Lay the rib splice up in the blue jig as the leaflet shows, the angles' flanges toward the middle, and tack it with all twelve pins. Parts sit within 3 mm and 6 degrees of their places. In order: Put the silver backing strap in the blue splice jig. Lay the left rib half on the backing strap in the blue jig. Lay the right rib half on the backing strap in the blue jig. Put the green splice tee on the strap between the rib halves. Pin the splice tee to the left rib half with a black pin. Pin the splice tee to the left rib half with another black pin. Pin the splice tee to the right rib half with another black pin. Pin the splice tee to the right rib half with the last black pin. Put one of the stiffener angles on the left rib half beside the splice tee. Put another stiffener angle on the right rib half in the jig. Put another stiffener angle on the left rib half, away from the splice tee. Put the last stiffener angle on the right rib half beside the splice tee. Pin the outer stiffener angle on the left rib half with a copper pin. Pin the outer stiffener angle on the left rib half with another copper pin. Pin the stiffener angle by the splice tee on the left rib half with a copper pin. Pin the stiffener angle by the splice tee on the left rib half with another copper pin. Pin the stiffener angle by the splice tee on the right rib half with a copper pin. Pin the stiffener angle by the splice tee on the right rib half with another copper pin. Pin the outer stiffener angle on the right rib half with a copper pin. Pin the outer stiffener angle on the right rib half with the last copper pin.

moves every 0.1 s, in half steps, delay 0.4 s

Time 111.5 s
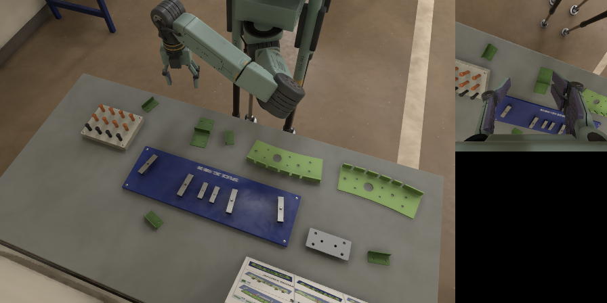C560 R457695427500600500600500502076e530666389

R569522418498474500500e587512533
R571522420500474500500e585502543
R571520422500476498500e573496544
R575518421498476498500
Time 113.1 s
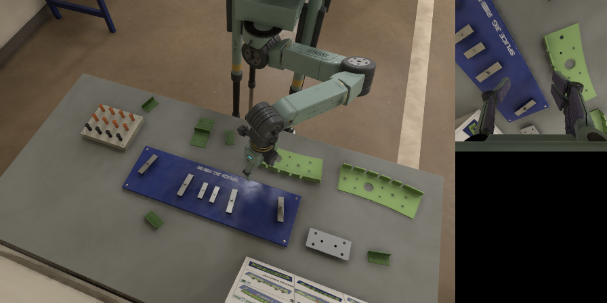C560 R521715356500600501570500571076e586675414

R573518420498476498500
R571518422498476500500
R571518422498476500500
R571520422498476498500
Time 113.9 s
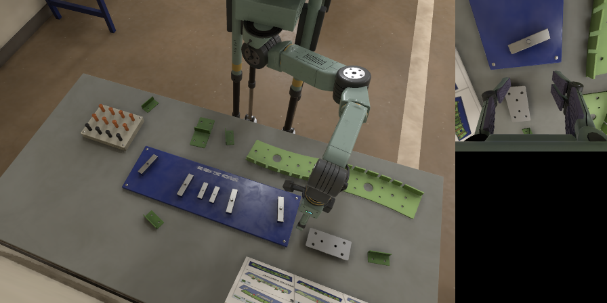C560 R554724324499600501540499592076e582680408

R519514473
R504510490
hold
R496502498
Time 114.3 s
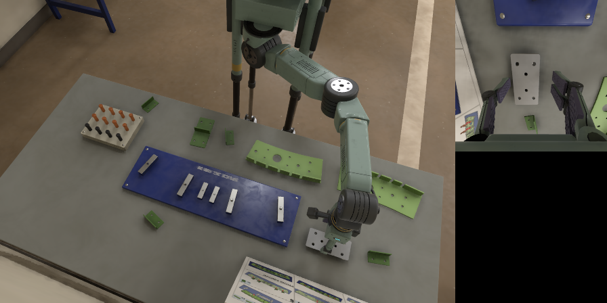C560 R567728311499600501534499594076e572683399

hold
hold
hold
R496508498
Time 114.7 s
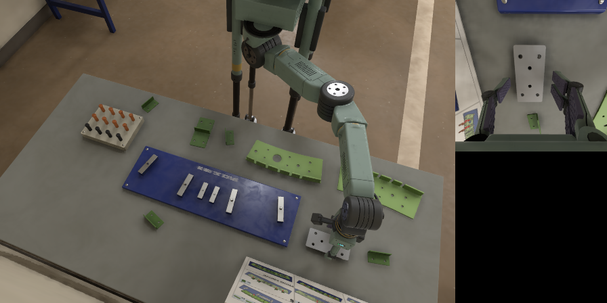C560 R568729310500600500534500594076e571683399

R492516496500498500500
R492520498
R496518500
hold
hold
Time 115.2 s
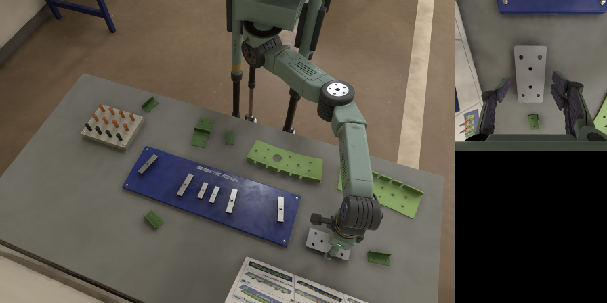C560 R568730310500600500534500594076e571684399

hold
R500500500500500502476
hold
R500502500500500500500
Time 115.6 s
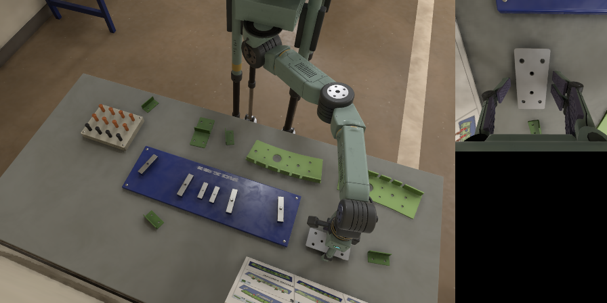C560 R567733309500600500533500594076e572685399

hold
R500500500
hold
hold
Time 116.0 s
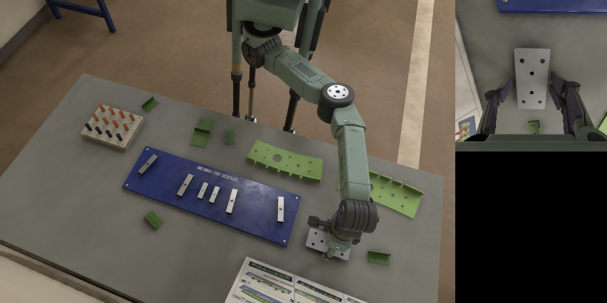C560 R567733309500600500533500594063e572685399

hold
R494478502
R484456507
R459446519
R433450532
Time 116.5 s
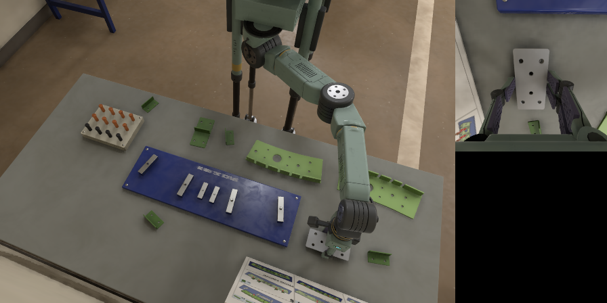C560 R567734309500600500533500594057e572685399

R415466541
R405480545
R403494545
R401498545
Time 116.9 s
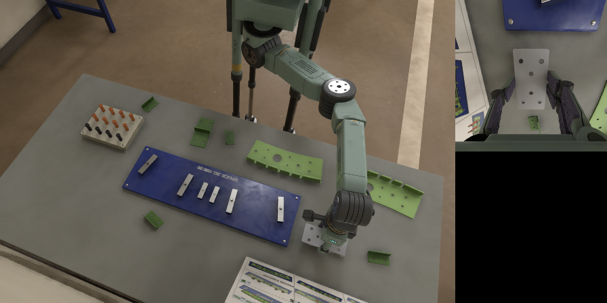C560 R558724313500600500533500594057e573680400

R401500547
R401500547
R403500545
R401500545
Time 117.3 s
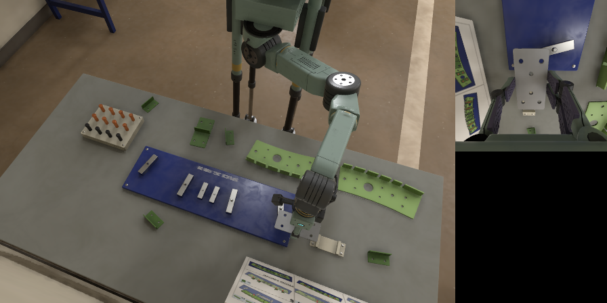C560 R538721322500600500533500594057e575678403

R401500545
R401498545
R401500545
R403500545500502500500
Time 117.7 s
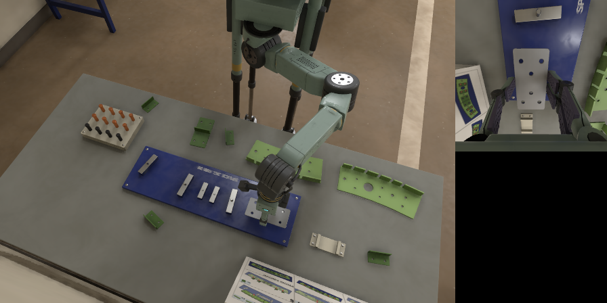C560 R517721331500600500533500594057e572677401

R403502545
R407504543
R423510537
R445514526
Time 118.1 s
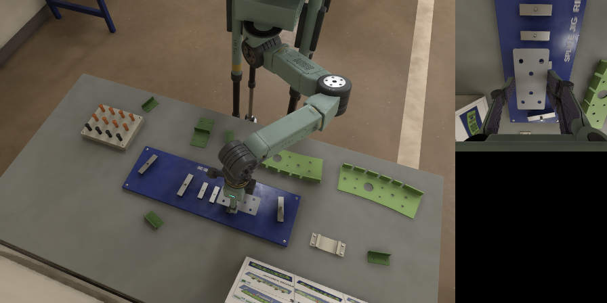C560 R496721341500600500533500594057e565675397

R472514513
R490510504
R500506500
hold
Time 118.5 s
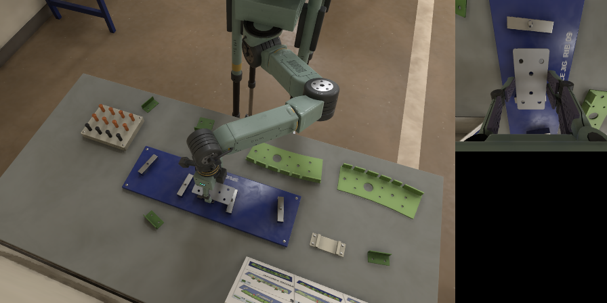C560 R479723348501600500534500594057e556675393

hold
R500500500
hold
hold
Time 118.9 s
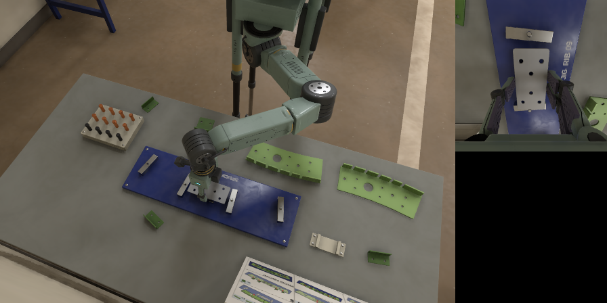C560 R478725348500600500534500594057e556676392

R498508500
R494518502
R494520502
R498516500
R500514500
R500512500
R500506500
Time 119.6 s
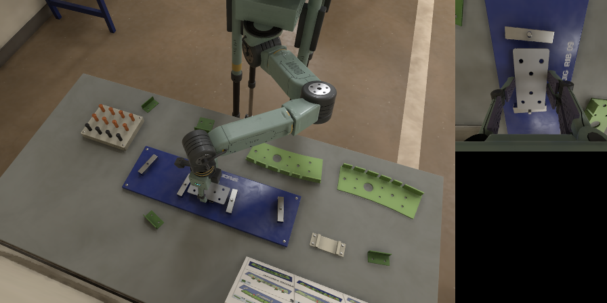C560 R477728349500600500534500594057e556677392

hold
hold
R500502500500500500510
R500500500500500500514
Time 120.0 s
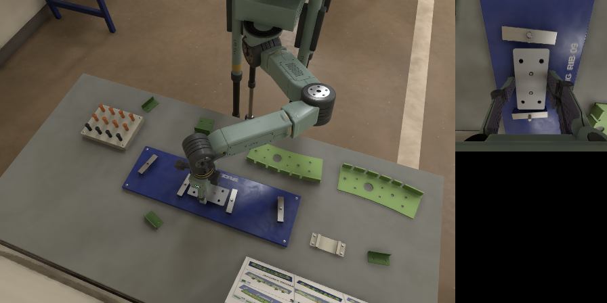C560 R477730349500600500534500594057e556678392

hold
hold
hold
hold
hold
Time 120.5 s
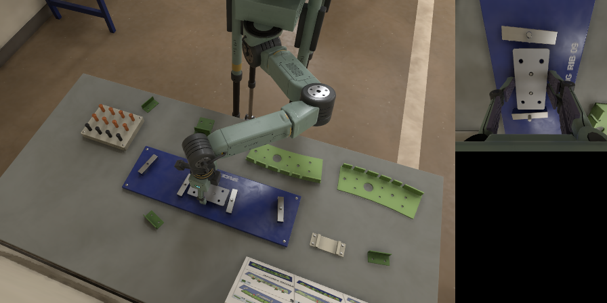C560 R477730349500600500534500594067e556678392

R508478500
R522458501500496500460
R554456504500482500460
R584470507500468500460
R604482507500450500460
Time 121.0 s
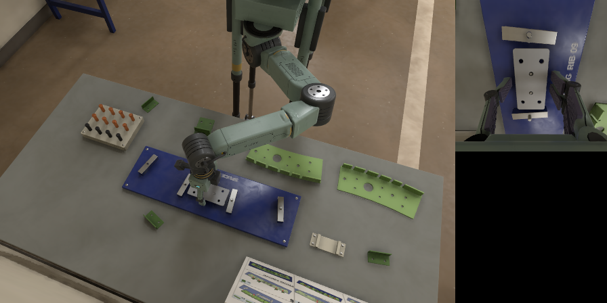C560 R477730349500600500534500594072e556677392

R606494509502436500460
R606500509502428500467
R606502509500428500500
R604500509500428500500
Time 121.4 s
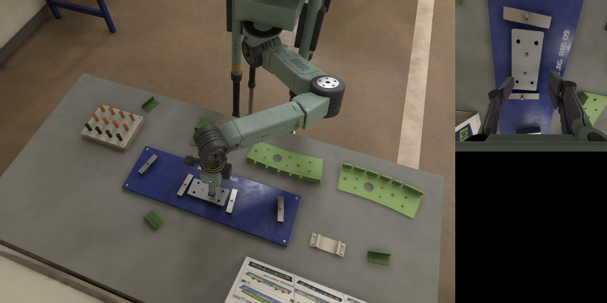C560 R490722350500600499518501598055e568673400

R604500509502428500500
R606500509502428500500
R606500509500426500500
R606500509500426500500
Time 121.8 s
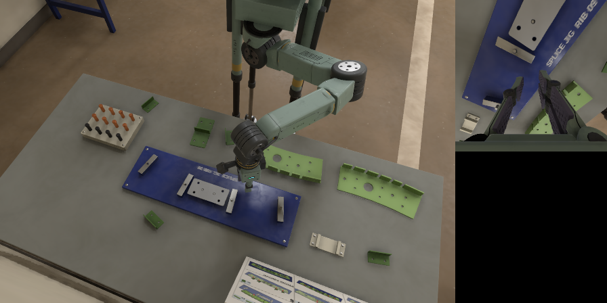C560 R513722352500600499466501594019e583671413

R606500509502426498500
R604500507502428498500
R606500507500428500500
R604500509500430500500
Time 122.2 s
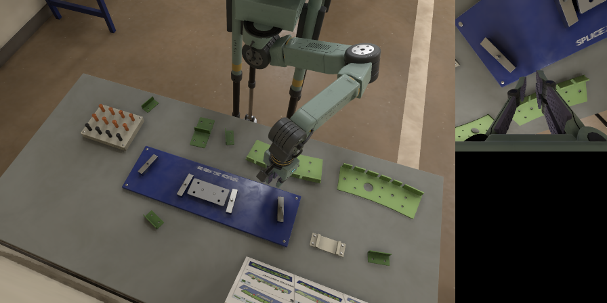C560 R536721355499600499422500562018e593668427

R606500509500428500500e527518543
R604500509500428498500e525524537
R606502509502426498500
R606500509502426500500
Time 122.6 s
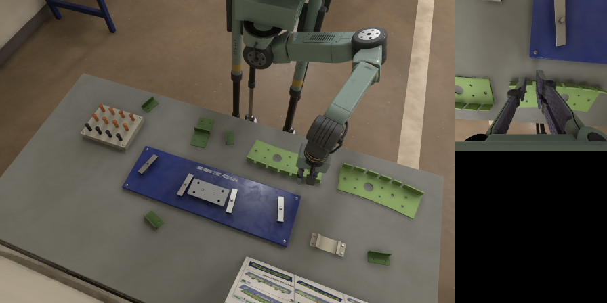C560 R558721357499600500401499513018e599666439

R604500509500428500500
R602500509500430498500
R606502509500428498500
R604504507500438498500
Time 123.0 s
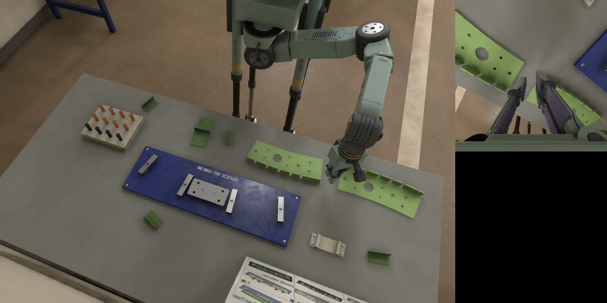C560 R581722359499600500409500460018e603669447

R602510507500450498500
R580522507500470498500
R556530504500486498500
R528526501
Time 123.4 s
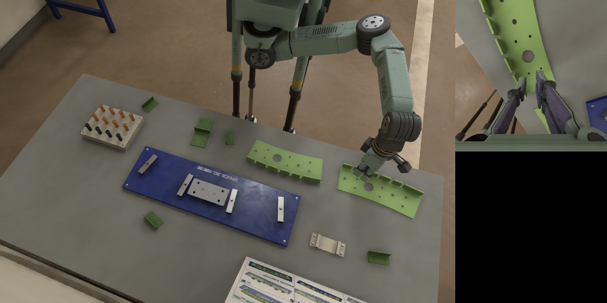C560 R604722362499600500442500419018e604668452

R508514500
R500506500
hold
hold
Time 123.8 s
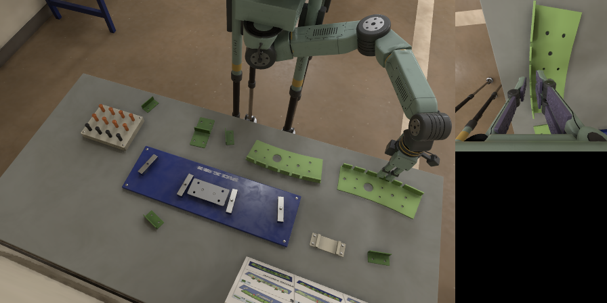C560 R619727363500600500459500409018e605672452

hold
R498500500
hold
hold
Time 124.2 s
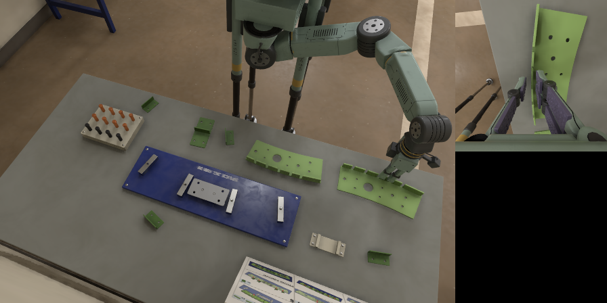C560 R619728363500600500459500409018e605672452

hold
R502514498
R502526496
R502530496500500502500
R500526498
R500516500
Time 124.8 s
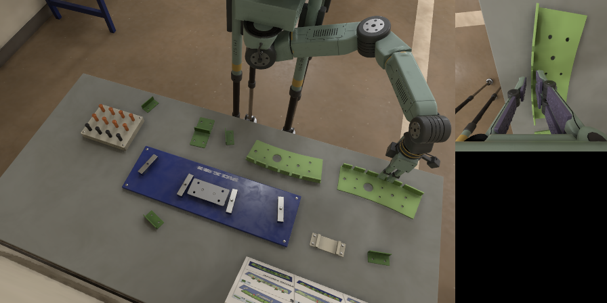C560 R619728363500600500459500409018e605672452

hold
hold
R500500500500500500482
hold
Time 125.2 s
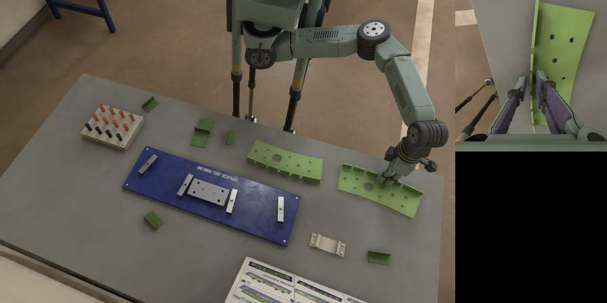C560 R620734363499600500459500409018e606675452

hold
hold
hold
hold
hold
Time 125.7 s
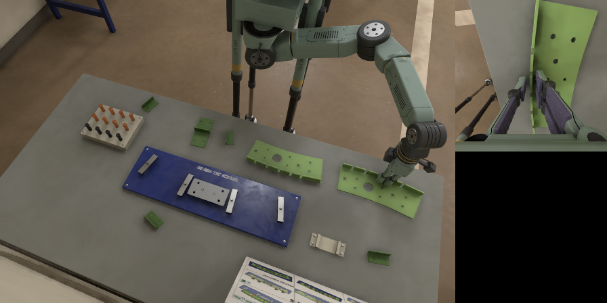C560 R620734363499600500459500409014e606675452

hold
hold
hold
R496476498
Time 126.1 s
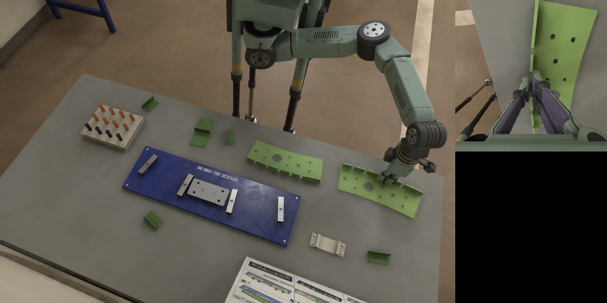C560 R620734363499600500458500409003e606675452

R486452496500504500500
R460434491498520500500
R434432488498538500500
R417450485500556500500
R411470483500568500500
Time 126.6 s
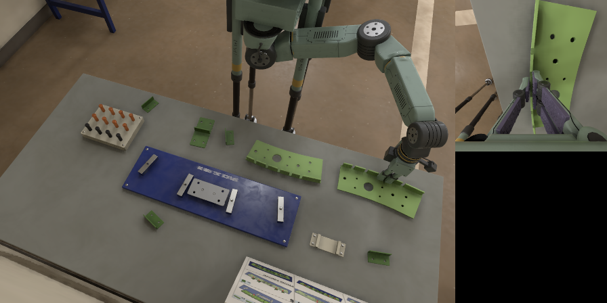C560 R618730362499600500458500409003e605673451

R411488483500572500500
R411494481500572502500
R409498481500572502500
R409498483500572502500
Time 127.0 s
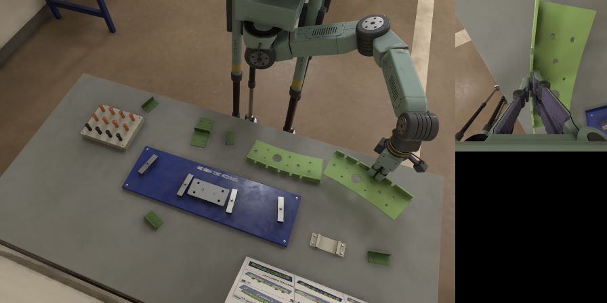C560 R605720359500600500431500427003e603668450

R409498483500574500500
R409496483500572502500
R409498481500572502500
R409498483498572502500
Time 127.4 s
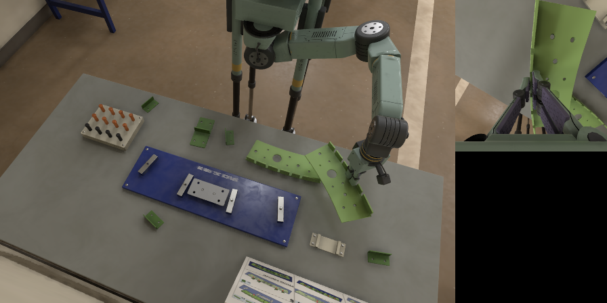C560 R583719355500600500402500480003e601669442

R411498483498572502500
R411496483500572502500
R409498483500572500500
R409498483500572500500
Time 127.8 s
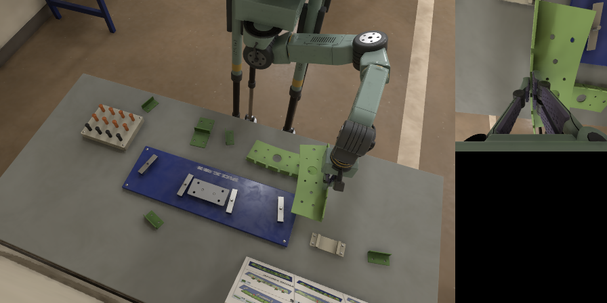C560 R564718350500600500406500534003e598671433

R411496483500570502500
R409496483500572502500
R411498483500572500500
R407498483500574500500
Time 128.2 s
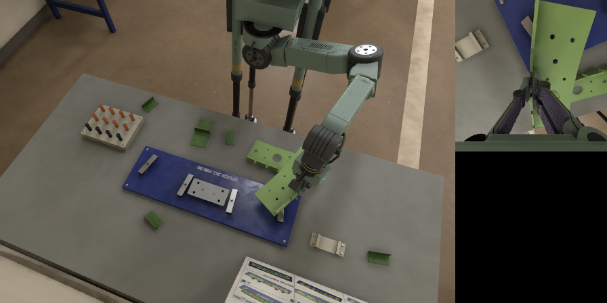C560 R545718346500600500437501578003e592673422

R407498481500568502500
R405500481500562502500
R417502485500544500500
R434504488500522500500
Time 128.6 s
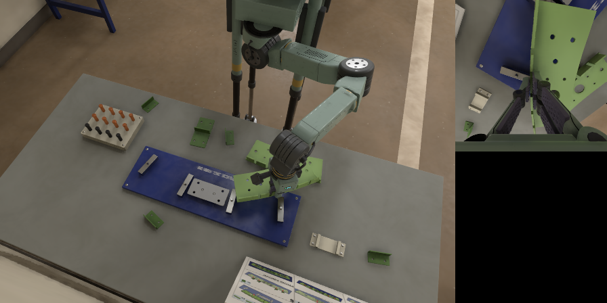C560 R525718342500600500486500599003e582675410

R464504493500508500500
R490504498
R502504500
hold
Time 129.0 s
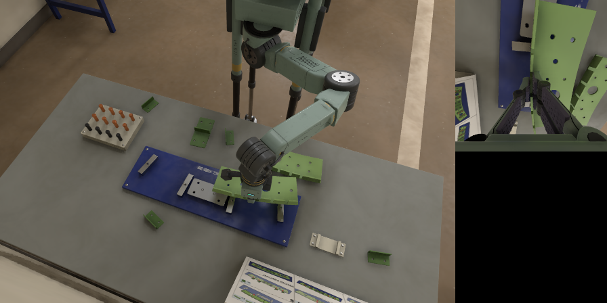C560 R508719338500600500520500598003e571676400

R500500500
R500500500
hold
hold
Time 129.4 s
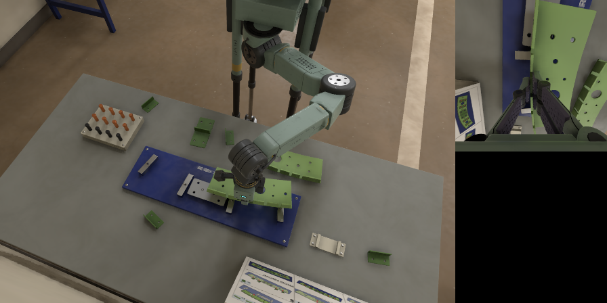C560 R506720338500600500521500598003e570676400

hold
R493500482502500498500
R485504464502500496500
R481508459502500496500
R485510462502500496500
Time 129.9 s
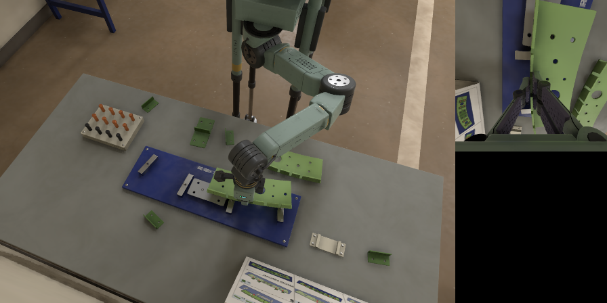C560 R506720338500600500520500598003e570676400

R491512476
R496514490
R500514500
R500514502
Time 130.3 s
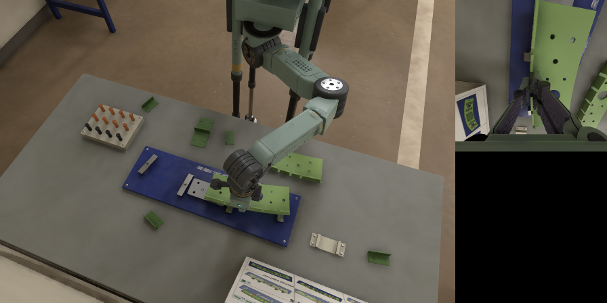C560 R504721332501600501520498598003e564677396

R500516500
R500516500
hold
R500506502500500500500
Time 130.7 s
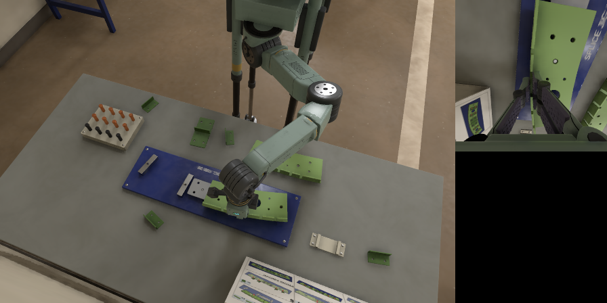C560 R503725328502600501521498598003e561679394

hold
hold
R500502500500500500510
R500500500500500500512
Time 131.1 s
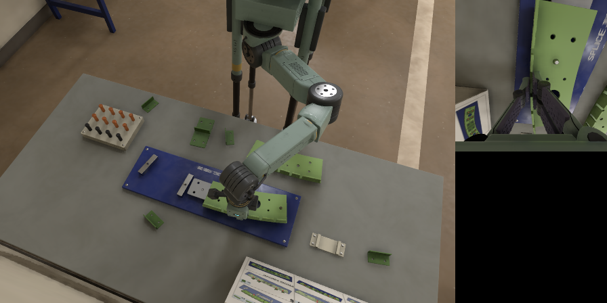C560 R503727328502600502521498598004e561679394

R500498500
hold
hold
R500500500
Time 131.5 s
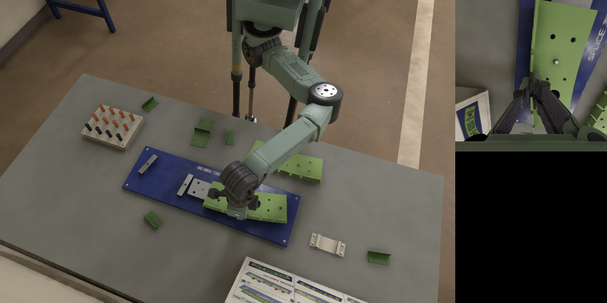C560 R503727328502600501521498598006e562679394

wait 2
R500476500
R502452504
R517438519
R537442539500502500500
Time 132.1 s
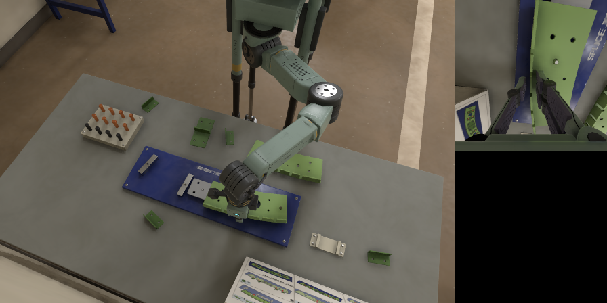C560 R503726328502600501521498598018e561679394

R558464558500504500500
R570488572500506500500
R577500580500508502500
R577500580502508502500
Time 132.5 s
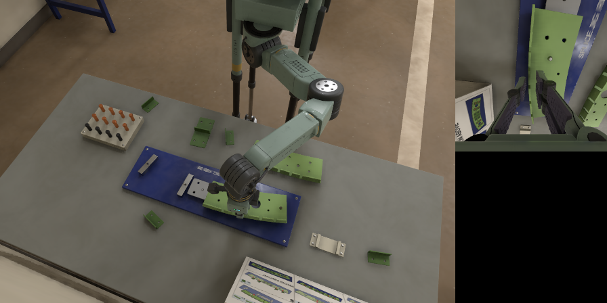C560 R505717331502600501521499598018e565674397

R577502580502508502500e579490581
R577508580502508502500e575488590
R571526576502508502500
R562546568502506500500
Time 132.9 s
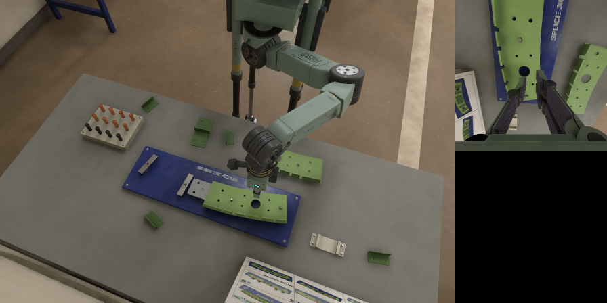C560 R520713347501600499526500597018e583674411

R543558545502504500500
R521556521
R506540508
R502522502
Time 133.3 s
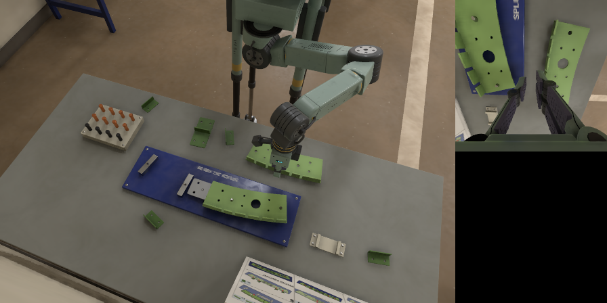C560 R535717364500600499531501595018e597675429

hold
R500502500
R500502500
hold
